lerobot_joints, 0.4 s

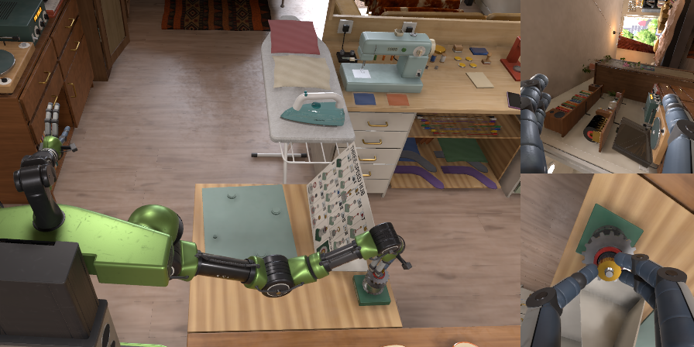R joints 79 56 65 17 -84 157, 253 -911 899, 0 0 -100, -62 78 0, 20, tips 0 -19 146, 12 17 146, -12 20 147. L joints 0 18 138 0 -87 0, 642 220 1121, 95 0 32, 32 0 -95, 126, tips 0 75 145, 12 -74 147, -12 -74 147. Torso joints 422. Base. Camera -622 -441 2203, 70 -3 -71, 3 -100 7
{"right_j1.pos": 78.7, "right_j2.pos": 55.8, "right_j3.pos": 64.5, "right_j4.pos": 17.5, "right_j5.pos": -83.9, "right_j6.pos": 156.7, "right_grip.pos": 16, "right_thumb_x.pos": 0.0, "right_thumb_y.pos": -18.7, "right_thumb_z.pos": 145.5, "right_index_x.pos": 11.5, "right_index_y.pos": 16.6, "right_index_z.pos": 146.5, "right_middle_x.pos": -11.5, "right_middle_y.pos": 19.8, "right_middle_z.pos": 147.0, "left_j1.pos": 0.3, "left_j2.pos": 18.1, "left_j3.pos": 137.9, "left_j4.pos": 0.3, "left_j5.pos": -87.2, "left_j6.pos": 0.0, "left_grip.pos": 100, "left_thumb_x.pos": 0.0, "left_thumb_y.pos": 75.2, "left_thumb_z.pos": 145.4, "left_index_x.pos": 11.5, "left_index_y.pos": -74.1, "left_index_z.pos": 146.5, "left_middle_x.pos": -11.5, "left_middle_y.pos": -74.1, "left_middle_z.pos": 146.5, "t1.pos": 421.7, "forward.pos": 0.0, "left.pos": 0.0, "turn_left.pos": 0.0}

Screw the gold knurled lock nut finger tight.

{"right_j1.pos": 81.4, "right_j2.pos": 63.2, "right_j3.pos": 49.3, "right_j4.pos": 37.7, "right_j5.pos": -95.7, "right_j6.pos": 118.5, "right_grip.pos": 25, "right_thumb_x.pos": 0.0, "right_thumb_y.pos": -24.6, "right_thumb_z.pos": 145.5, "right_index_x.pos": 11.5, "right_index_y.pos": 23.9, "right_index_z.pos": 146.6, "right_middle_x.pos": -11.5, "right_middle_y.pos": 23.8, "right_middle_z.pos": 147.0, "left_j1.pos": 0.2, "left_j2.pos": 18.1, "left_j3.pos": 137.9, "left_j4.pos": 0.3, "left_j5.pos": -87.3, "left_j6.pos": 0.0, "left_grip.pos": 100, "left_thumb_x.pos": 0.0, "left_thumb_y.pos": 75.2, "left_thumb_z.pos": 145.4, "left_index_x.pos": 11.5, "left_index_y.pos": -74.1, "left_index_z.pos": 146.5, "left_middle_x.pos": -11.5, "left_middle_y.pos": -74.1, "left_middle_z.pos": 146.5, "t1.pos": 421.8, "forward.pos": 0.1, "left.pos": 0.1, "turn_left.pos": 0.0}
